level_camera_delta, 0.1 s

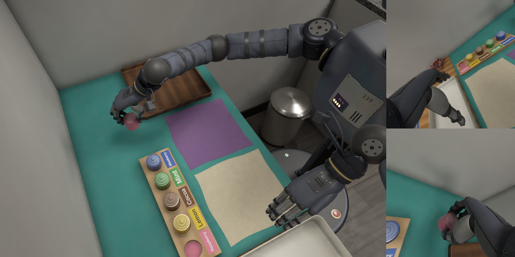R -201 712 531, 0 100 0, -100 0 -6, 42, tips 15 19 125, 21 75 126, 4 76 125, -13 69 122, -28 72 109. L 233 618 225, 0 100 0, 88 0 47, 96, tips 15 12 123, 21 -106 124, 4 -106 125, -13 -107 122, -28 -104 102. Base. Camera 837, 0 82 57, 100 0 0

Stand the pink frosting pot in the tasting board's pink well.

R526499451500491500485t501511499i500493499m499497499r500500500l500500500 L500500500 B500500500
